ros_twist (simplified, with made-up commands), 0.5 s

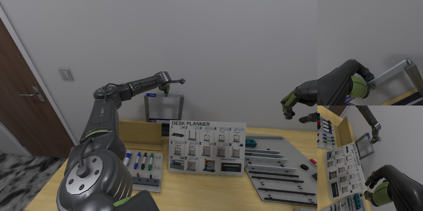R 548 70 478, 29 6 -95, -2 100 6, 11, tips 15 34 124, 23 60 126, 6 60 125, -10 40 66, -22 39 59. L 531 653 316, 17 19 -97, -57 -78 -25, 0, tips 15 -40 124, 24 -52 125, 6 -53 125, -10 -43 56, -22 -42 51. Base. Head 56 32. Camera 75 78 676, 48 70 -53, 83 -56 0

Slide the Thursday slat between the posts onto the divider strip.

right_twist: {linear: {x: 0.000, y: 0.000, z: 0.000}, angular: {x: 0.00, y: 0.00, z: 0.00}}
right_gripper: {position: 0.012}
right_thumb: {thumb_x: 0.000, thumb_y: 0.000, thumb_z: 0.000}
right_index: {index_x: 0.000, index_y: 0.000, index_z: 0.000}
right_middle: {middle_x: 0.000, middle_y: 0.000, middle_z: 0.000}
right_ring: {ring_x: 0.000, ring_y: 0.000, ring_z: 0.000}
right_little: {little_x: 0.000, little_y: 0.000, little_z: 0.000}
left_twist: {linear: {x: 0.002, y: 0.003, z: -0.044}, angular: {x: -0.26, y: 0.22, z: -0.01}}
left_gripper: {position: 0.000}
left_thumb: {thumb_x: 0.000, thumb_y: 0.000, thumb_z: 0.000}
left_index: {index_x: 0.000, index_y: 0.000, index_z: 0.000}
left_middle: {middle_x: 0.000, middle_y: 0.000, middle_z: 0.000}
left_ring: {ring_x: 0.000, ring_y: 0.000, ring_z: 0.000}
left_little: {little_x: 0.000, little_y: 0.000, little_z: 0.000}
cmd_vel: {linear: {x: 0.000, y: 0.000}, angular: {z: 0.000}}
head: {pan: 0.00, tilt: 0.00}
